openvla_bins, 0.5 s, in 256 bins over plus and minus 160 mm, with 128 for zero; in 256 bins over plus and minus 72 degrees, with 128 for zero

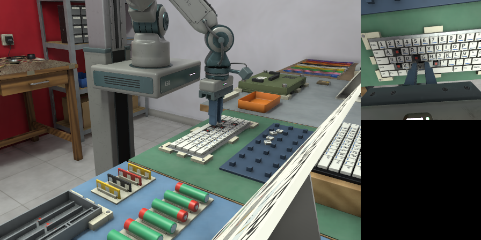R 99 -2 867, 0 94 34, -58 27 -77, 16. Base. Camera 324, 1 -94 -33

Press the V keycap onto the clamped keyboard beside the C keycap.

127 134 130 128 128 128 19 128 128 128
